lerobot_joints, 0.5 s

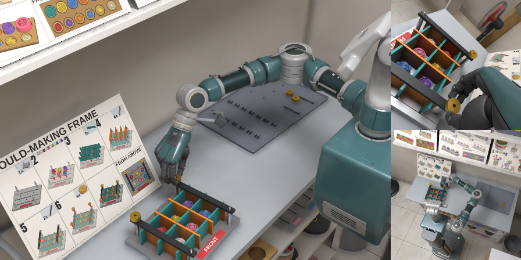R joints 90 16 -95 86 111 -54 -37, 493 150 96, 0 -1 -100, -15 99 -1, 18, tips 14 31 124, 24 64 125, 5 65 124, -10 41 57, -21 40 52. Torso joints 671. Base. Camera -220 868 1034, 53 -59 -61, -75 -66 -1
{"j1.pos": 90.1, "j2.pos": 15.9, "j3.pos": -95.0, "j4.pos": 85.8, "j5.pos": 111.1, "j6.pos": -54.0, "j7.pos": -36.7, "grip.pos": 19, "thumb_x.pos": 14.3, "thumb_y.pos": 31.3, "thumb_z.pos": 123.7, "index_x.pos": 23.6, "index_y.pos": 64.5, "index_z.pos": 124.8, "middle_x.pos": 5.4, "middle_y.pos": 64.8, "middle_z.pos": 124.2, "ring_x.pos": -9.6, "ring_y.pos": 41.2, "ring_z.pos": 57.1, "little_x.pos": -21.4, "little_y.pos": 40.5, "little_z.pos": 52.4, "t1.pos": 671.3, "forward.pos": 0.0, "left.pos": 0.0, "turn_left.pos": 0.0}

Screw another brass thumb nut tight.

{"j1.pos": 100.2, "j2.pos": 17.4, "j3.pos": -107.4, "j4.pos": 101.6, "j5.pos": 76.1, "j6.pos": -41.6, "j7.pos": 34.9, "grip.pos": 4, "thumb_x.pos": 19.3, "thumb_y.pos": 65.3, "thumb_z.pos": 108.0, "index_x.pos": 20.9, "index_y.pos": 47.0, "index_z.pos": 118.7, "middle_x.pos": 5.1, "middle_y.pos": 48.5, "middle_z.pos": 117.2, "ring_x.pos": -10.6, "ring_y.pos": 42.1, "ring_z.pos": 56.3, "little_x.pos": -21.7, "little_y.pos": 42.2, "little_z.pos": 50.8, "t1.pos": 671.7, "forward.pos": 0.1, "left.pos": 0.0, "turn_left.pos": 0.0}
